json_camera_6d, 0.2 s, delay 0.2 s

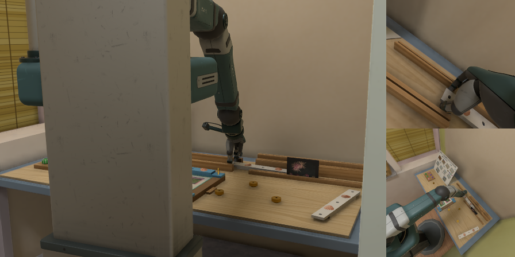R 142 121 1613, -8 95 30, 48 -22 85, 16, tips 15 25 125, 15 69 125, 6 45 64. Base. Camera 1259, -1 -98 -19
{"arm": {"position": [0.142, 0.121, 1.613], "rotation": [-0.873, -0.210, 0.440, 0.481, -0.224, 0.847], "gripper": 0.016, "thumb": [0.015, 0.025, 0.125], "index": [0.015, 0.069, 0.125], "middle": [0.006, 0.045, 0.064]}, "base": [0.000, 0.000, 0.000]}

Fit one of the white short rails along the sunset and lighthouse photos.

{"arm": {"position": [0.103, 0.118, 1.635], "rotation": [-0.866, -0.259, 0.428, 0.485, -0.224, 0.846], "gripper": 0.001, "thumb": [0.016, 0.040, 0.121], "index": [0.017, 0.056, 0.122], "middle": [0.006, 0.045, 0.063]}, "base": [0.000, 0.000, 0.000]}
